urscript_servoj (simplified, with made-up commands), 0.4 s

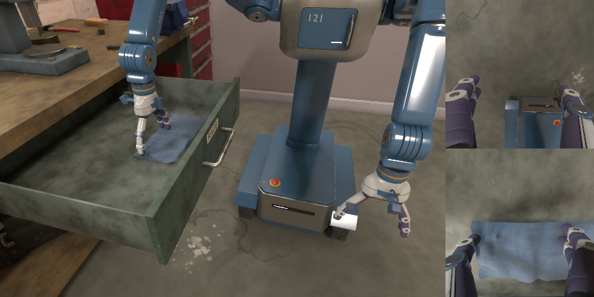R joints 133 37 89 143 42 -3, 534 -440 644, 1 0 -100, -100 -4 -1, 126, tips 0 -74 144, 12 75 145, -12 73 146. L joints 113 -7 82 6 -27 92, 590 175 539, 5 -1 -100, 1 -100 1, 126, tips 0 75 145, 12 -74 147, -12 -74 147. Torso joints 484. Camera 1103 -30 1085, -76 -26 -59, -30 95 -3
right: servoj([2.3282, 0.6494, 1.5610, 2.5016, 0.7335, -0.0471])
right: rq_move(0)
right: set_thumb([0.000, -0.074, 0.144])
right: set_index([0.012, 0.075, 0.145])
right: set_middle([-0.012, 0.073, 0.146])
left: servoj([1.9682, -0.1229, 1.4354, 0.1024, -0.4630, 1.6039])
left: rq_move(0)
left: set_thumb([0.000, 0.075, 0.145])
left: set_index([0.012, -0.074, 0.147])
left: set_middle([-0.012, -0.074, 0.147])
set_torso([0.484])

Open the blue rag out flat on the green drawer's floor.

right: servoj([2.3020, 0.6240, 1.5244, 2.5474, 0.7393, -0.0776])
right: rq_move(37)
right: set_thumb([0.000, -0.059, 0.148])
right: set_index([0.012, 0.064, 0.149])
right: set_middle([-0.012, 0.063, 0.149])
left: servoj([1.9664, -0.1231, 1.4323, 0.1009, -0.4647, 1.6056])
